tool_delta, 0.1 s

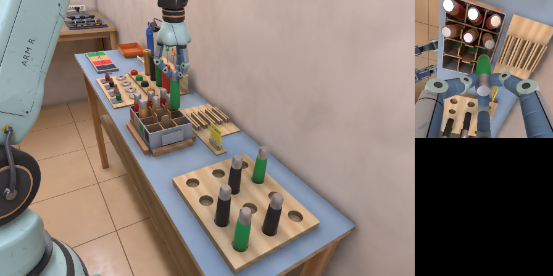R -81 324 802, 0 100 0, 96 0 27, 18, tips 0 -17 145, 14 8 146, -15 8 146. Base. Camera 518, 3 57 82, 100 -5 0

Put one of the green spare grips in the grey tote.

R500500512500500500485t500517491i479486486m523489486 B500500500
